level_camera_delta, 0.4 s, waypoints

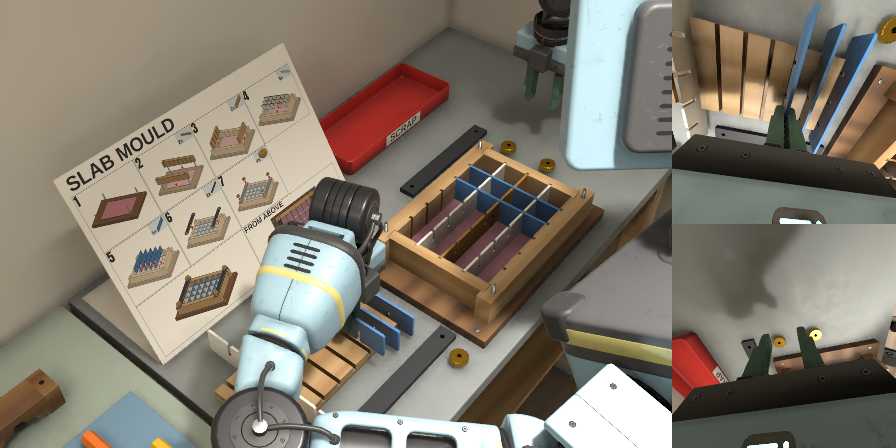R 335 873 1193, 0 100 -1, 76 0 -65, 36. L -7 911 740, 0 100 0, 65 0 76, 3. Base. Camera 971, -2 70 71, 100 2 0

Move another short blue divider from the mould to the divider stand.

R501501500501500500500 L500506500501500499497 B500500500
